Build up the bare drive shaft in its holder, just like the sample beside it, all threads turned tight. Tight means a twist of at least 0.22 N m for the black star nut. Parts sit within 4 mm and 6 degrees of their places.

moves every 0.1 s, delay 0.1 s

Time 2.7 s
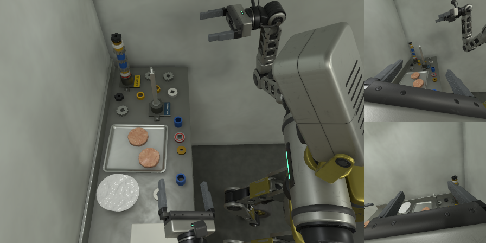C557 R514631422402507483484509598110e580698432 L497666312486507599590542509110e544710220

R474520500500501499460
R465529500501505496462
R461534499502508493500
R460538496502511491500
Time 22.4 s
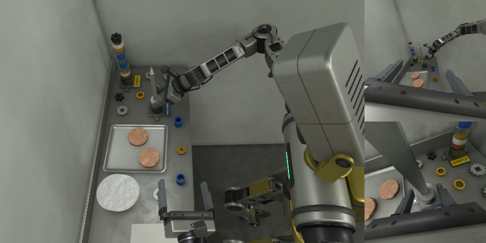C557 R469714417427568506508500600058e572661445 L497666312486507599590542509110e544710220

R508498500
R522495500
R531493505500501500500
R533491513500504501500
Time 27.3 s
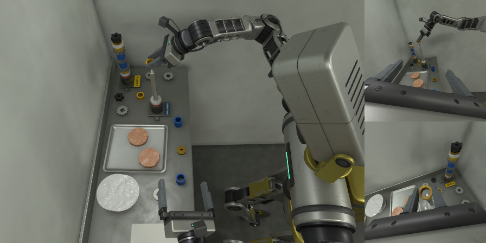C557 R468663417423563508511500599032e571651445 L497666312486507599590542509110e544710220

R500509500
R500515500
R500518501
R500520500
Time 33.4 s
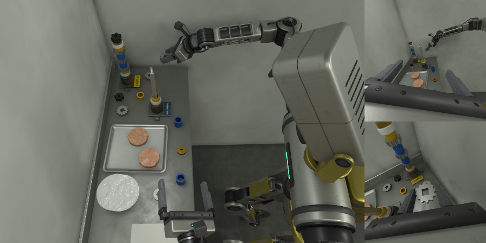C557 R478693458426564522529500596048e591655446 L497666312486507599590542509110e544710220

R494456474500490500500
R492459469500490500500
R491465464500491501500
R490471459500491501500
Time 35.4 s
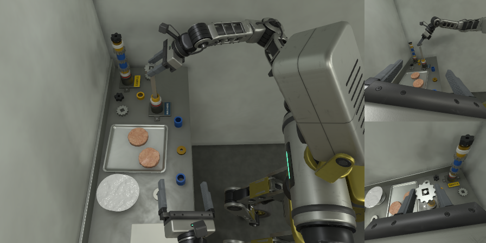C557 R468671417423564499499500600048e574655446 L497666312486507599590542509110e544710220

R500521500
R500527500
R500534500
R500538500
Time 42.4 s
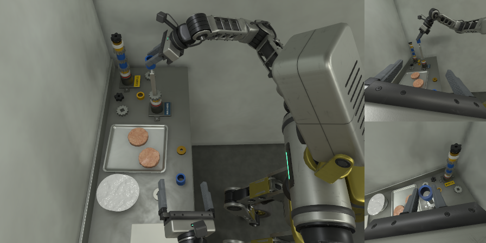C557 R468660417426566508511501599032e566656444 L497666312486507599590542509110e544710220

R500518500
R500520500
R500521500
R500526500
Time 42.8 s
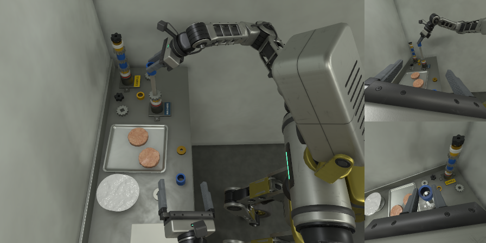C557 R468668417426566508511501599032e568658444 L497666312486507599590542509110e544710220

R500532500
R501538500
R501541500
R500542500
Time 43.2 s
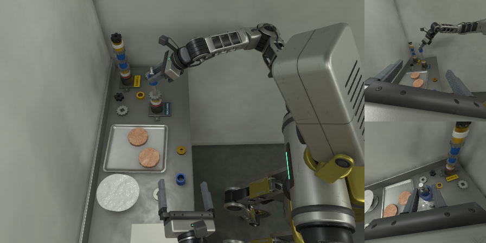C557 R468683417425566508511500599032e572660445 L497666312486507599590542509110e544710220

R500539500
R500528500
R500515500
R500507500
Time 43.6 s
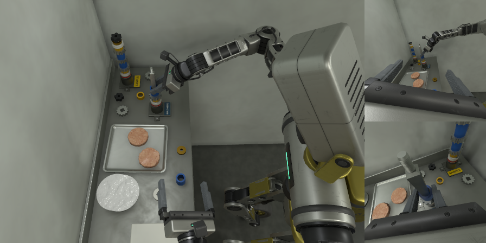C557 R468697417425566508511501599032e574663445 L497666312486507599590542509110e544710220

R500502500
hold
hold
R500501500500500500540
R500501500500500500540
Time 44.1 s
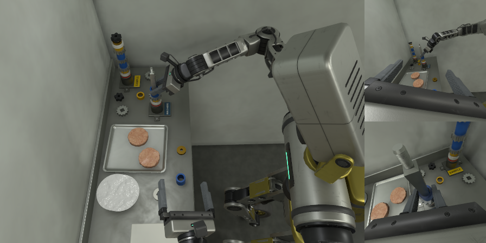C557 R468698417425566508511501599032e574663445 L497666312486507599590542509110e544710220

R500500500500500500521
hold
R509499500
R524498500
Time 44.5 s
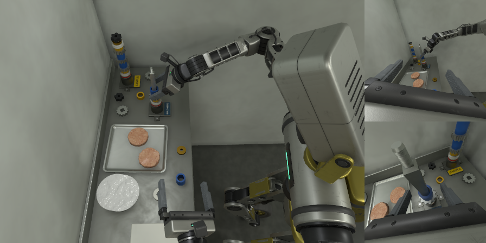C557 R469699417425566508511500599074e574663445 L497666312486507599590542509110e544710220

R534501504500501500500
R537507513500502501500
R530515524500503501500
R516522536500504501500
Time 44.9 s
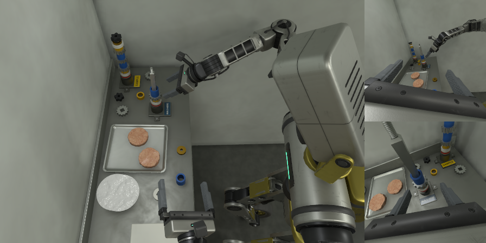C557 R483701421425565510513500599074e587657446 L497666312487507599590542509110e544710220

R502526544500504501500
R493526548501505501500
R488523549501505501500
R484519549500505501500
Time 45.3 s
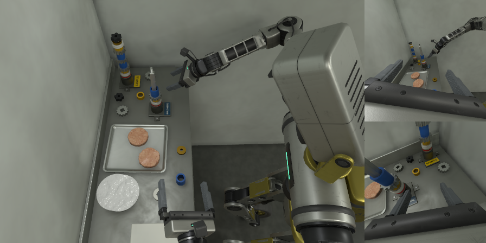C557 R484710437425564514519500598074e592654446 L497666312486507599590542509110e544710220

R476513547500505501500
R466508541501505501500
R461506531501504501500
R462506520e464518495
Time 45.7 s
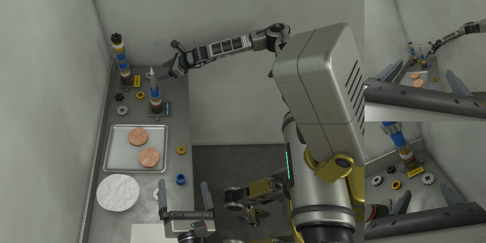C557 R471717459425563521527500596074e584661446 L497666312486507599590542509110e544710220

R471504510e472510495
R486500503
R497499500
hold
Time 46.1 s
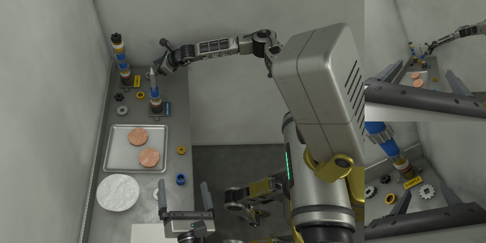C557 R462719464425563521528500596074e573666445 L497666312486507599590542509110e544710220

hold
hold
R493511501
R488523503
R490527502
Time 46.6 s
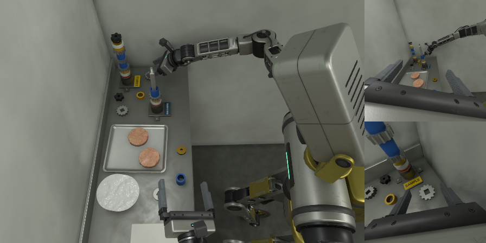C557 R461720464425563522528500596074e571667444 L497666312486507599590542509110e544710220

R495522502
R498512501
hold
R500500500
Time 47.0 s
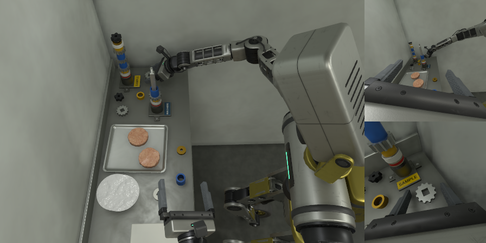C557 R458729464425563521528500596074e567672442 L497666312486507599590542509110e544710220

hold
R500500500500500501460
R500500500500500501460
R500500500500500500460
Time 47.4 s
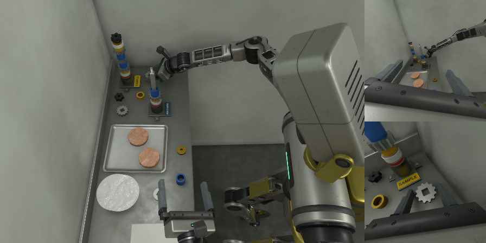C557 R458729465425562522528500596048e567672442 L497666312486507599590542509110e544710220

R500499500500500500490
R500497500500500500490
R501485498500500500490
R504471496
R509460492
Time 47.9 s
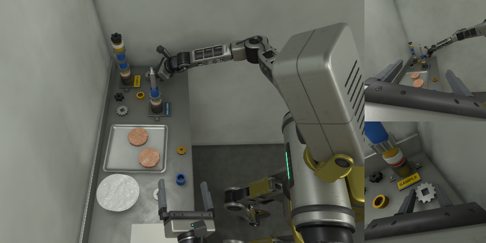C557 R458727464425562522528500596048e568671443 L497666312486507599590542509110e544710220

R512454487
R514452483500499500500
R515453481
R516455480500499500500
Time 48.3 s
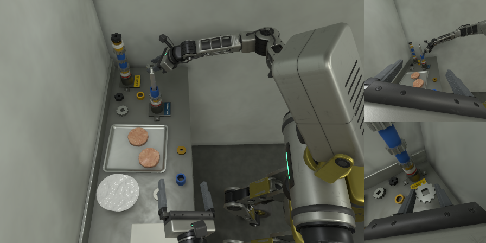C557 R463708459425562521527500596048e576663445 L497666312487507599590542509110e544710220

R516455479
R515455477500498500500
R513455476
R511456474499498500500
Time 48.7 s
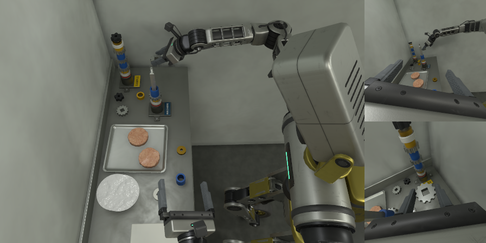C557 R470688450424562521526500597048e583658446 L497666312487507599590542509110e544710220

R508457472
R503459469500499500500
R497463466500499500500
R489474463500499500500e468500497
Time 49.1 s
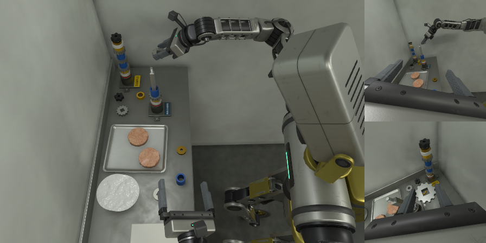C557 R474670438424562519524500597048e582656446 L497666312487507599590542509110e544710220

R484486461500499500500e465500495
R488497464e472501495
R495503470
R499503483
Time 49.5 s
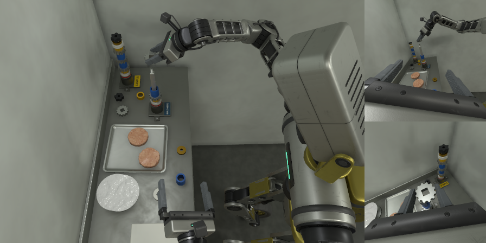C557 R469662423424563518523500597048e568656444 L497666312486507599590542509110e544710220

R500501494
hold
hold
R500504500
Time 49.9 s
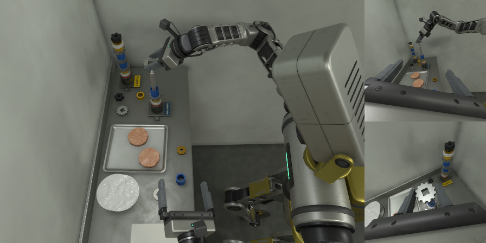C557 R468663417424562518523500597048e566657444 L497666312486507599590542509110e543710220

R501508500500499500500
R501513500
R500516500
R500516500
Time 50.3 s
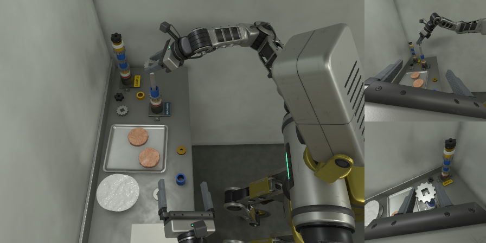C557 R468666417424563517522500598048e567658444 L497666312486507599590542509110e543710220

R500515500
R500518500
R500523500
R501527500
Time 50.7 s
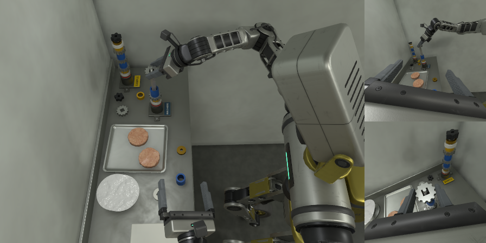C557 R468673417424562517522500598048e569659445 L497666312486507599590542509110e543710220

R501530500
R500532500
R500530500
R501522500
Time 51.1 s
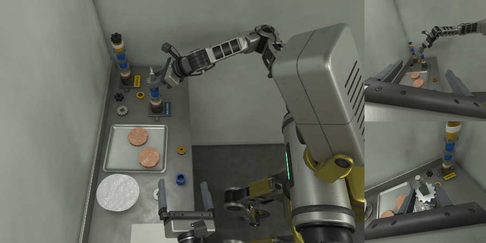C557 R468688417424562517522500598048e572662445 L497666312486507599590542509110e543710220

R501513500
R500506500
hold
hold
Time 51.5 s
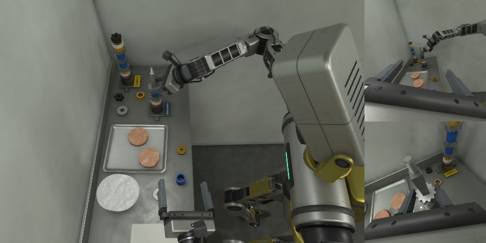C557 R468694417424562517522500598048e572663445 L497666312486507599590542509110e543710220

R500500500500500500516
hold
hold
hold
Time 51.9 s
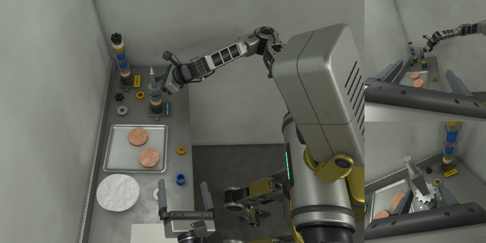C557 R468694417424562517522500598064e572663445 L497666312486507599590542509110e543710220

R508500497
R522499492
R533500483500495500500
R537505472500488499500
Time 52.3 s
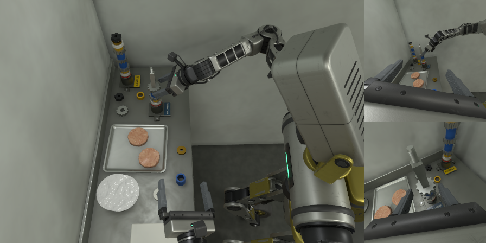C557 R475694415423562516521500598064e575662445 L497666312487507599590542509110e543710220

R530512462500484499500
R518516456500482499500
R508517454500481499500
R503517454500481499500
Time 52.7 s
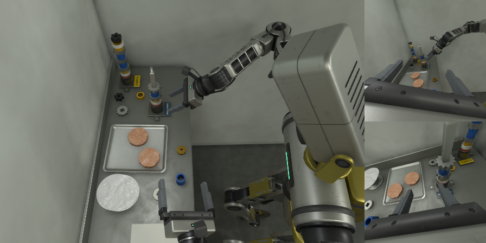C557 R486699398422563498497500600064e583660446 L497666312487507599590542509110e543710220

R501515455500481499500e480509497
R501513455500481499500
R501510456500481499500
R504510455500481498500
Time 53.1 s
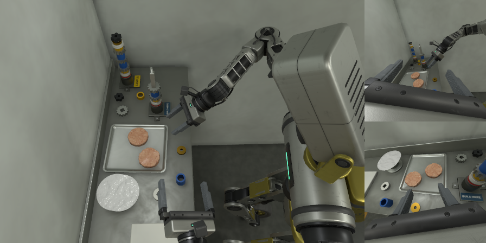C557 R486706378427564476468500595064e575664445 L497666312486507599590542509110e544710220

R507508454500481499500
R510506453500481499500
R514505451500481499500
R518504449500481499500
